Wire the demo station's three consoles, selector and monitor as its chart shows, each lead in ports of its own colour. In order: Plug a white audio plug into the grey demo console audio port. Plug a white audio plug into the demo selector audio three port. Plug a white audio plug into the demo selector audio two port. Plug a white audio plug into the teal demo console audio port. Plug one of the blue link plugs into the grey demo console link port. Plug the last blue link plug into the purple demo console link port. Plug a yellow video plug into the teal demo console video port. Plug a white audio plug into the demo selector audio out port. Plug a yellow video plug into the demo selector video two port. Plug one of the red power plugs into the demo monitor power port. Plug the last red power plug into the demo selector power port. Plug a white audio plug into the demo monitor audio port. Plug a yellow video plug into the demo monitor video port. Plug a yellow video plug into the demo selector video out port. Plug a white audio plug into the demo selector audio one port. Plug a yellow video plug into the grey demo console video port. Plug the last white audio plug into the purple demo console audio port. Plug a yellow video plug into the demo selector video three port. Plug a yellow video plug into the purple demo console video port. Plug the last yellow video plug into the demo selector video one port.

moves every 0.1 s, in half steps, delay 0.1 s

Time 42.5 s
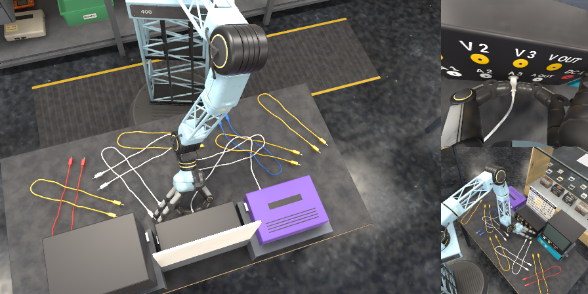C565 R498832332510562423405483474007t500482657i530626655m500512659r470626655e526679399

R498500504501502497500t500502499m500496498
Rt500499500m500500501
R499500505500500500500m500501500
Rt500499500
R500498504t500499499m500501499
R498488513t500497499m500502499
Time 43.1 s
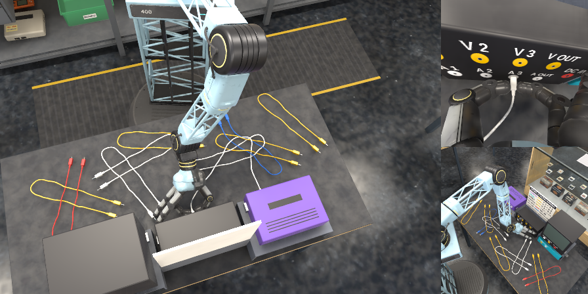C565 R498832333510563423405484474010t500481657i530626655m500514660r470626655e525678399

R494478525498498501500t500493500m500508499
R482470536498492501500t500492501i500499501m500510501r500499501e490484499
R465468539500484500500t500495501e472484491
R432482535499474498500e433502469
R401498528499466498500r500499501e401528454
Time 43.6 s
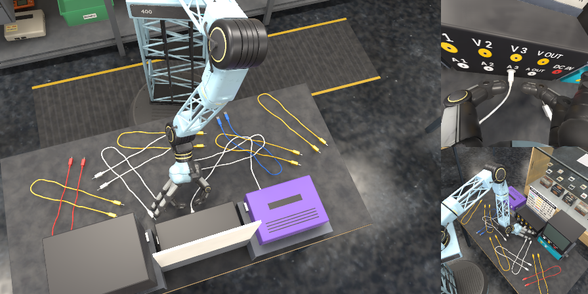C565 R494826340514563423406483469026t500474657i530626656m500523659r470626656e523673400

R384506524501460497500e390544451
R384508524500460496500e383550455
R399510525500466496500e398554464
R417516516501474497500e423550475
R454528504501484497500
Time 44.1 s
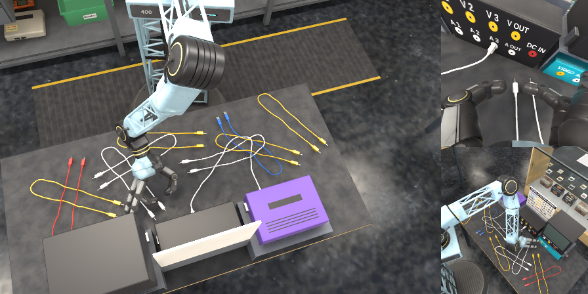C565 R468826346538562432421484441028t500473657i530625656m500524660r470625657e498682389

R487536494499492498500
R500526493
hold
hold
hold
